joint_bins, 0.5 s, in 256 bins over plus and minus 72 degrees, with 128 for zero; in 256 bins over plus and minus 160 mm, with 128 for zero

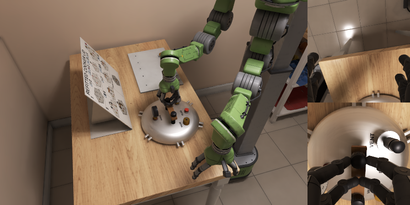R joints -43 9 48 53 125 141 -21, 438 132 889, 0 0 -100, -99 -15 0, 21, tips 18 -19 146, 18 18 147, -18 6 142, -18 -7 142. L joints 52 -7 77 42 122 146 -116, 356 552 938, 0 -1 -100, 100 -8 0, 126, tips 18 74 147, 18 -74 147, -18 -74 147, -18 74 147. Torso joints 716. Base. Camera 613 937 1730, -8 -69 -72, -99 15 -3

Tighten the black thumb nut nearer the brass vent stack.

132 139 107 143 121 137 228 13 128 128 128 128 128 128 128 128 128 128 128 128 128 128 128 128 128 128 128 255 128 128 128 128 128 128 128 128 128 128 128 128 128 128 128 128
